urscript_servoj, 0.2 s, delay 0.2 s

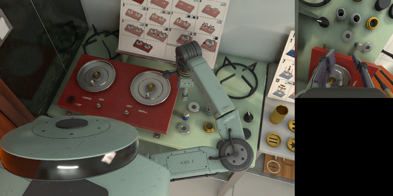R joints 70 101 -76 116 -73 97 -67, 636 -69 878, -1 1 -100, -90 -44 0, 50. Torso joints 570. Base. Camera 32 -237 1918, 43 24 -87, 41 -91 -5
servoj([1.2182, 1.7675, -1.3241, 2.0286, -1.2690, 1.6983, -1.1762])
rq_move(149)
set_torso([0.570])
set_base([0.000, 0.000, 0.0000])

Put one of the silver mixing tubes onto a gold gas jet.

servoj([1.2388, 1.6896, -1.3935, 1.8282, -1.4045, 1.7114, -1.7206])
set_torso([0.571])
set_base([0.000, 0.000, -0.0001])
